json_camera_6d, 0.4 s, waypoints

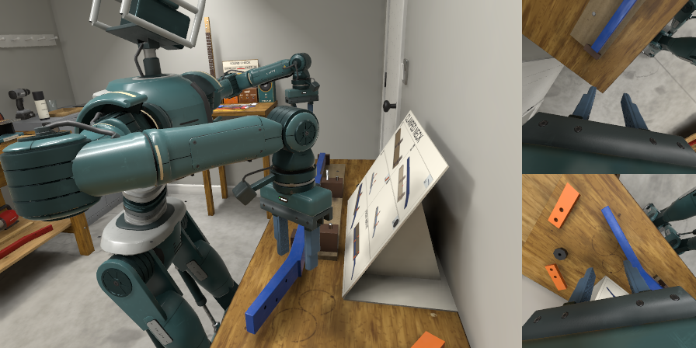R 58 130 584, 7 93 35, -67 -22 71, 52. L 152 -191 1307, 8 94 34, -97 15 -19, 46. Base. Camera 1338, -7 -93 -35
{"right": {"position": [0.058, 0.130, 0.584], "rotation": [-0.738, 0.287, -0.611, -0.671, -0.215, 0.709], "gripper": 0.052}, "left": {"position": [0.152, -0.191, 1.307], "rotation": [0.227, 0.315, -0.922, -0.971, 0.147, -0.189], "gripper": 0.046}, "base": [0.000, 0.000, 0.000]}

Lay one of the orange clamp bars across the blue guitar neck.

{"right": {"position": [0.040, 0.194, 0.516], "rotation": [-0.978, 0.128, -0.162, -0.196, -0.326, 0.925], "gripper": 0.052}, "left": {"position": [0.152, -0.191, 1.307], "rotation": [0.227, 0.316, -0.921, -0.971, 0.147, -0.188], "gripper": 0.046}, "base": [0.000, 0.000, 0.000]}
